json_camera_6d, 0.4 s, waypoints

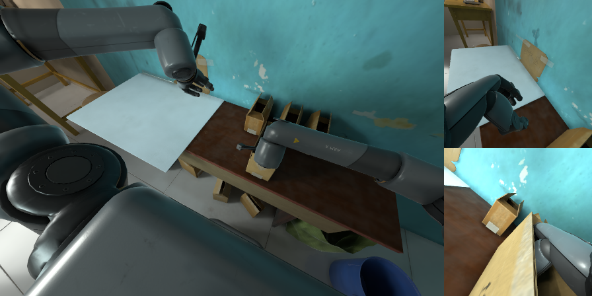R 185 -6 626, 12 38 92, 44 -85 29, 45, tips 17 14 124, 26 76 125, 6 75 125, -15 76 121. L -61 -219 533, 56 13 82, 75 33 -57, 36, tips 17 -20 124, 26 -73 125, 6 -73 124, -15 -73 121. Camera 1137, 0 -57 -82
{"right": {"position": [0.185, -0.006, 0.626], "rotation": [-0.890, -0.369, 0.268, 0.441, -0.849, 0.292], "gripper": 0.045, "thumb": [0.017, 0.014, 0.124], "index": [0.026, 0.076, 0.125], "middle": [0.006, 0.075, 0.125], "ring": [-0.015, 0.076, 0.121]}, "left": {"position": [-0.061, -0.219, 0.533], "rotation": [0.342, -0.935, -0.091, 0.754, 0.331, -0.567], "gripper": 0.036, "thumb": [0.017, -0.020, 0.124], "index": [0.026, -0.073, 0.125], "middle": [0.006, -0.073, 0.124], "ring": [-0.015, -0.073, 0.121]}}

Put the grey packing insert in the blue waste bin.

{"right": {"position": [0.185, -0.006, 0.626], "rotation": [-0.890, -0.369, 0.268, 0.440, -0.849, 0.292], "gripper": 0.019, "thumb": [0.017, 0.022, 0.124], "index": [0.025, 0.066, 0.125], "middle": [0.006, 0.067, 0.125], "ring": [-0.015, 0.067, 0.121]}, "left": {"position": [-0.061, -0.219, 0.533], "rotation": [0.342, -0.935, -0.091, 0.754, 0.331, -0.568], "gripper": 0.036, "thumb": [0.017, -0.020, 0.124], "index": [0.026, -0.073, 0.125], "middle": [0.006, -0.073, 0.124], "ring": [-0.015, -0.073, 0.121]}}
